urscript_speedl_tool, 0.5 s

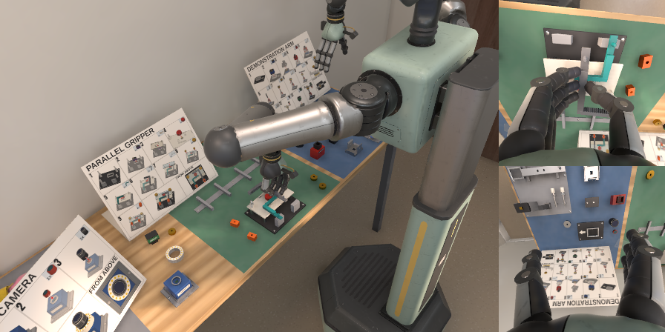R 248 756 1402, 0 100 0, -70 0 -72, 126, tips 0 -75 145, 23 74 147, 0 74 147, -23 74 147. L -7 1000 971, 0 100 -1, -69 -1 -72, 5, tips 0 13 144, 23 -10 146, 0 -10 146, -23 -10 146. Base. Camera 1098, -6 67 74, 100 9 0

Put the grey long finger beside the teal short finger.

speedl(in_tool([0.000, -0.001, 0.000, 0.00, 0.00, 0.00]), a=5) # right
rq_move(0) # right
set_thumb([0.000, 0.000, 0.000]) # right
set_index([0.000, 0.000, 0.000]) # right
set_middle([0.000, 0.000, 0.000]) # right
set_ring([0.000, 0.000, 0.000]) # right
speedl(in_tool([0.028, -0.066, 0.024, -0.01, 0.00, 0.00]), a=5) # left
rq_move(255) # left
set_thumb([0.000, 0.000, 0.000]) # left
set_index([0.000, 0.000, 0.000]) # left
set_middle([0.000, 0.000, 0.000]) # left
set_ring([0.000, 0.000, 0.000]) # left
set_base([0.000, 0.000, 0.000])
